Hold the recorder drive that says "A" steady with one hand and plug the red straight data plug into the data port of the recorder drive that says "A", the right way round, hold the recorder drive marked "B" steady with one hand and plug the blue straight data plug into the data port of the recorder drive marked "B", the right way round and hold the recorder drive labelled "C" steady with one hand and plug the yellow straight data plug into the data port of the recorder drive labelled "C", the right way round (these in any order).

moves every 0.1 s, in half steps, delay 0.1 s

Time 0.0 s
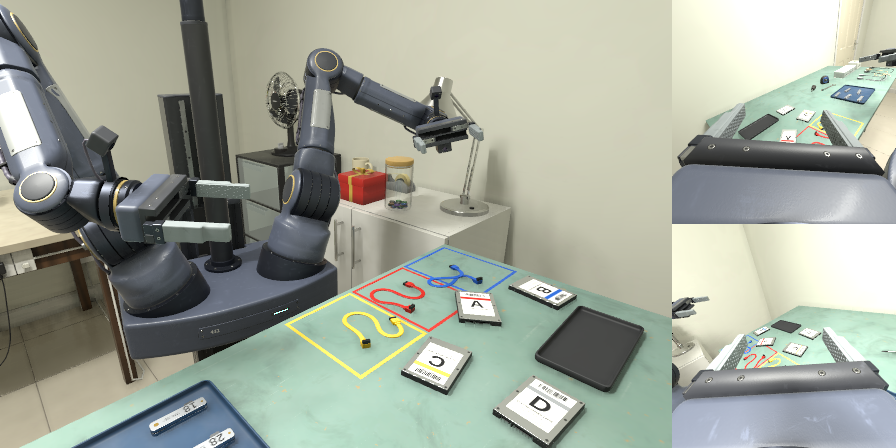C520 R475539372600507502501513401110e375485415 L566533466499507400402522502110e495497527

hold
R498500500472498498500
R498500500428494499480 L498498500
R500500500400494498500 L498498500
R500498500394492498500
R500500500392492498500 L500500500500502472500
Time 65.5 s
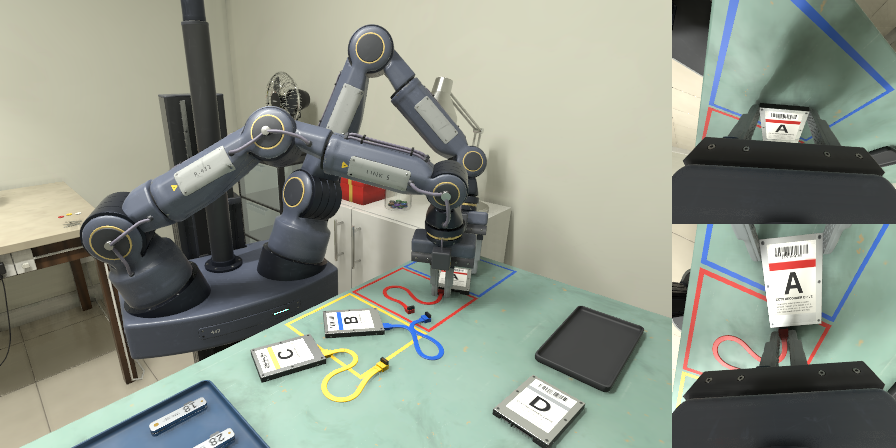C520 R556600424507599516595499468013e477524431 L568600448489594468595500468069e523487482

R504500518506500502500
R504500520 L490500486498500500500
hold
R502500518504500496500
R502500516504500494500
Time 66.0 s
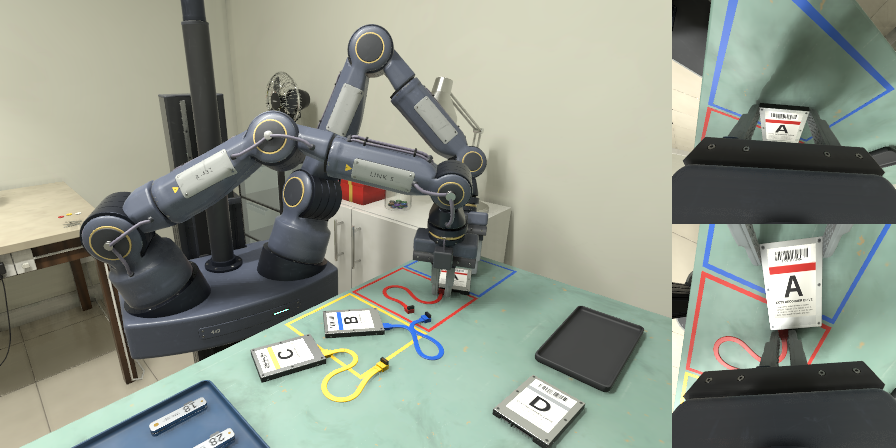C520 R556600425504599516595501467013e478526431 L568600448490594469595500468069e523487482

R500500512502498496500 L492498492
R500500508502498500500 L494498498
R498498504500500500500 L494498502
R496498500500500500500 L496496504
R496498498
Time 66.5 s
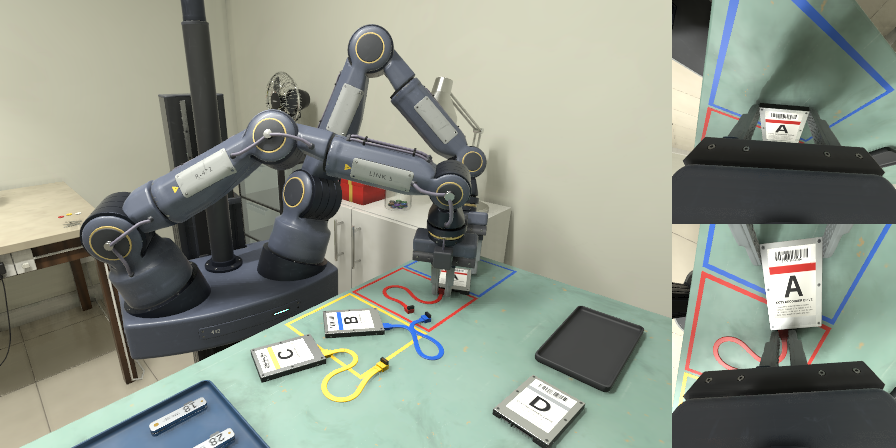C520 R556600425505599516595500468013e477525431 L568600448489594468595500468069e523487482

hold
R498500498 L498498500
L496498498
R498500500
hold
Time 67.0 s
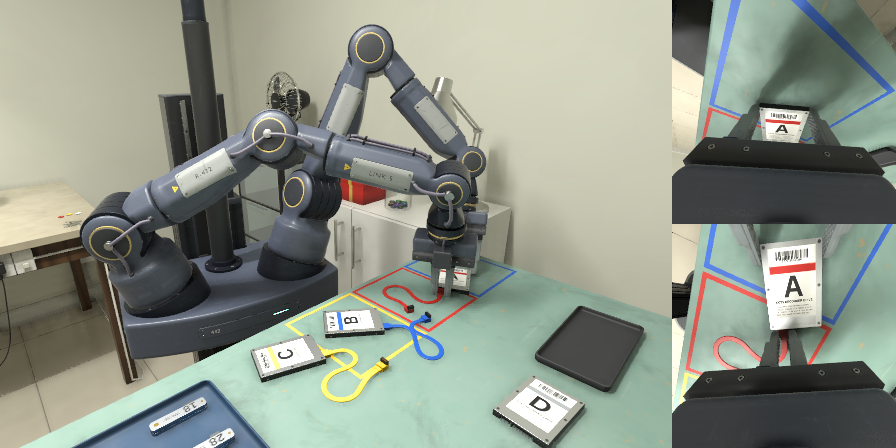C520 R556600425505598517595501468013e478526431 L568600448489594468595500468069e523487482

hold
R498498502500500498510 L496498500498502500515
hold
hold
R500500502500500500500
hold
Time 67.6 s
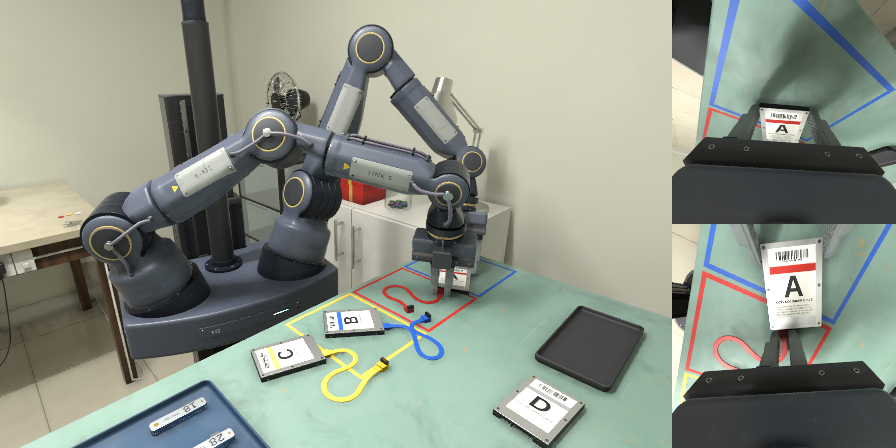C520 R556600425506598516595500468018e477525431 L568600448489594468595500468076e523487482

hold
R496490498 L498490500
R496478498 L498480502
R496466498 L498468502
R496454498 L500458504
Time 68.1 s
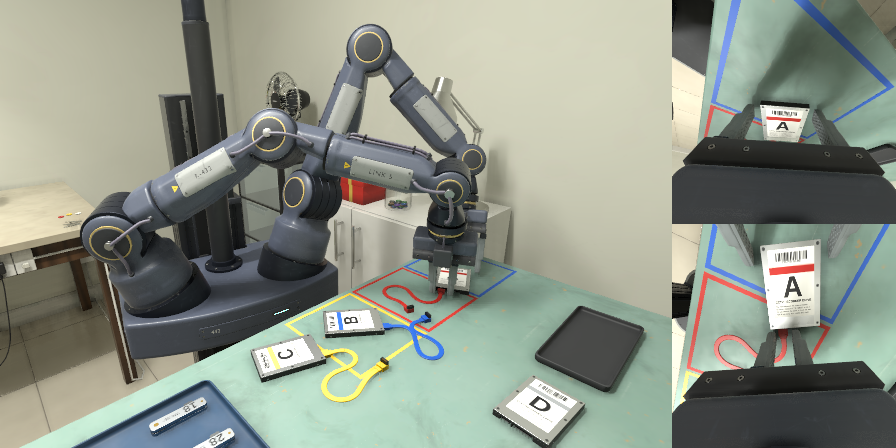C520 R556599425505598517595500468023e477525431 L568598448489594467595500467084e522487483

R496444498 L500450504
R496436498 L498444504
R496442498 L498446504
R498452498 L498456504
R498468498 L498472502
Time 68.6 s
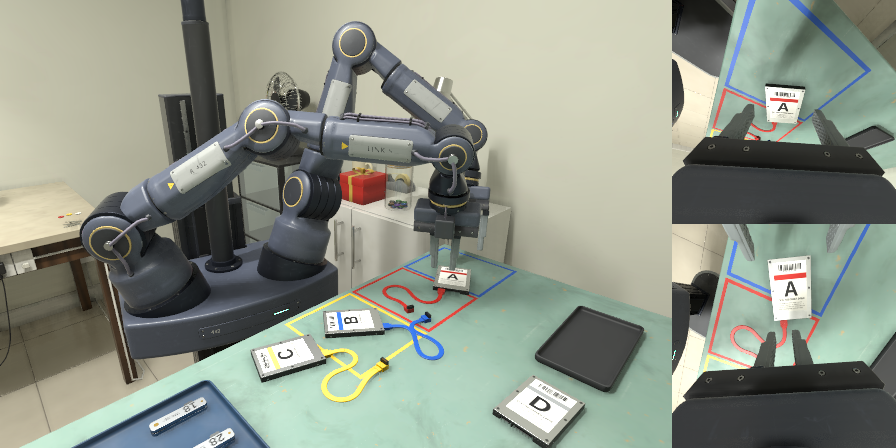C520 R555584425505598516595500468023e475521429 L568585449489594467595500467084e514485491

R496484500 L498486502
L498492500
hold
R498498500
hold
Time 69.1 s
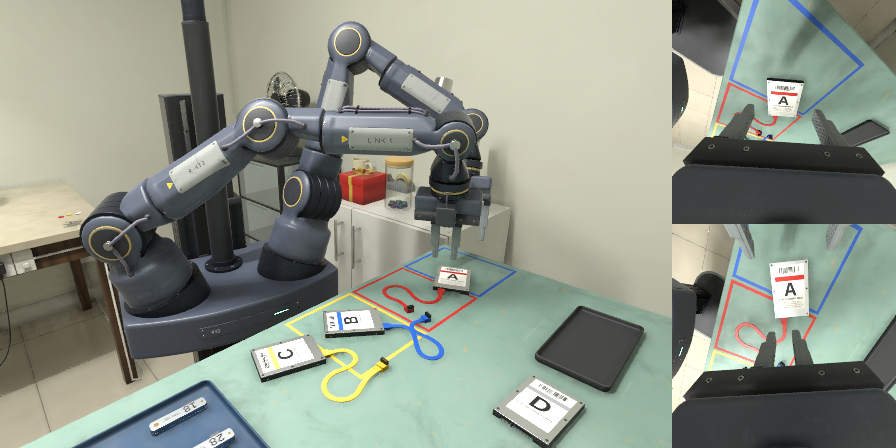C520 R556580424505598517595500468023e475521428 L568581449489594468595500467084e512485493

hold
hold
hold
hold
L498498502
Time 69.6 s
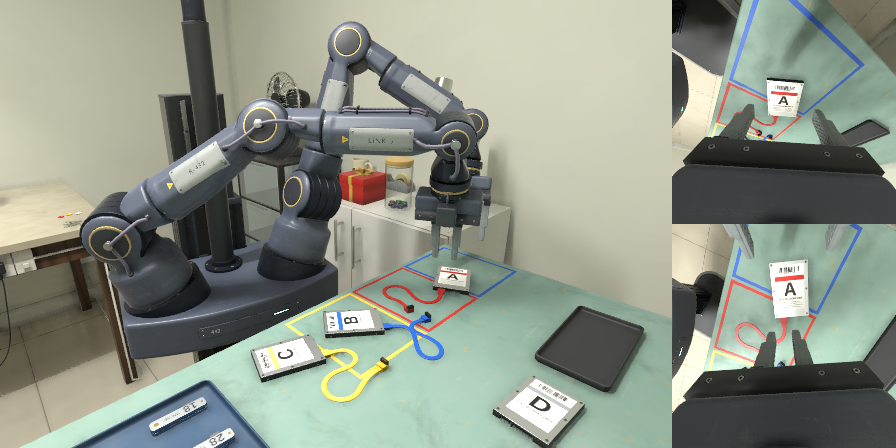C520 R556580424505598517595500468023e475521428 L568581449489594468595500467084e512485493

hold
hold
hold
hold
hold
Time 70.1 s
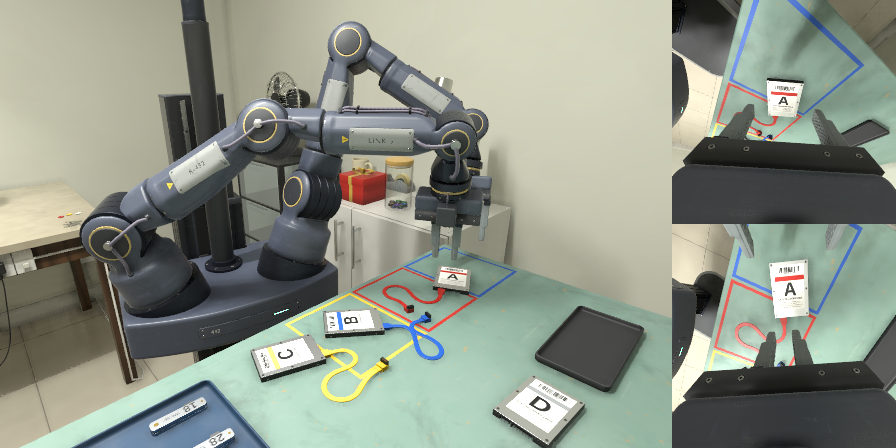C520 R556580424505598517595500468023e475521428 L568581449489594468594500467084e512485493

done
